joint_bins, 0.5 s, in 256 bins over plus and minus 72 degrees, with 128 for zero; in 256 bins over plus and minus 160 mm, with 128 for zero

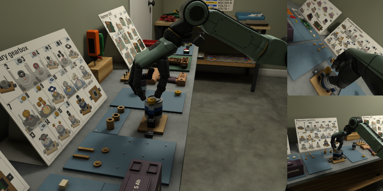R joints 9 4 113 3 -80 -5, 583 -54 109, 0 1 -100, 100 -8 0, 26, tips 20 34 149, 31 79 150, 8 79 150, -13 48 80. Torso joints 766. Camera 754 659 437, -19 -89 -42, -98 21 0

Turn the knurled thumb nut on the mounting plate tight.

132 131 124 149 124 96 57 128 128 128 128 128 128 128 128 128 128 128 128 128
